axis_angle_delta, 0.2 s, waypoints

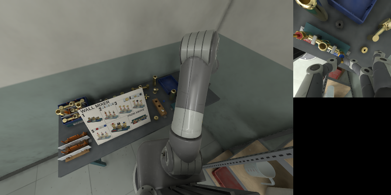R 521 -319 128, 5 -4 -100, 71 -70 6, 2, tips 0 -14 175, 30 103 173, 0 11 177, -30 96 176. Camera 14 147 819, 59 -8 -80, -13 -99 0

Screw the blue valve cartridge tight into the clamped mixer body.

position: -0.1 0.0 0.1; rotation: 0.00 0.02 -1.00 15.4; gripper: 0.0; thumb: 0.0 1.7 -0.8; index: 0.0 0.5 -0.3; middle: 0.0 -2.6 -1.4; ring: 0.0 0.0 0.0
